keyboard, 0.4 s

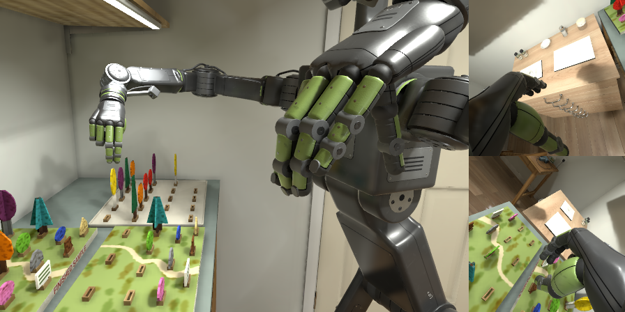R -285 202 792, -5 99 -16, 24 -14 -96, 26, tips 15 26 124, 23 67 125, 7 68 125, -10 40 66, -21 39 60. L 97 78 284, 0 100 0, 93 0 37, 96, tips 15 12 123, 21 -106 124, 4 -106 125, -13 -107 122, -28 -104 102. Base. Camera 1282, 1 24 97, 100 -2 0

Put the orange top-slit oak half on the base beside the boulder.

R> a16 f12 w76 e15 l1
